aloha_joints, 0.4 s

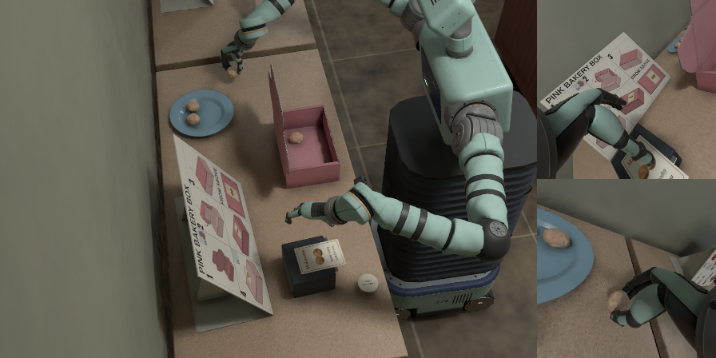R joints 108 63 -113 81 -118 67 -106, 644 -325 59, -2 14 -99, 72 -68 -11, 31, tips 13 18 104, 18 62 105, 4 61 105. L joints 29 91 -3 106 119 -70 32, 507 365 181, 4 -24 -97, -96 26 -10, 81, tips 13 10 103, 18 -89 104, 3 -90 105. Torso joints 203. Base. Camera 643 1239 1496, -3 -61 -79, -99 12 -6
[0.510, 1.587, -0.048, 1.844, 2.074, -1.226, 0.555, 1.00, 0.013, 0.010, 0.103, 0.018, -0.089, 0.104, 0.003, -0.090, 0.105, 1.891, 1.107, -1.965, 1.413, -2.067, 1.164, -1.846, 0.39, 0.013, 0.018, 0.104, 0.018, 0.062, 0.105, 0.004, 0.061, 0.105, 0.203, 0.000, 0.000, 0.000]

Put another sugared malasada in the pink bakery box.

[0.513, 1.585, -0.051, 1.842, 2.073, -1.227, 0.555, 1.00, 0.013, 0.010, 0.103, 0.018, -0.089, 0.104, 0.003, -0.089, 0.105, 2.059, 1.203, -1.962, 1.720, -2.077, 1.345, -1.739, 0.20, 0.013, 0.022, 0.103, 0.018, 0.058, 0.104, 0.004, 0.062, 0.105, 0.203, 0.000, 0.000, 0.000]
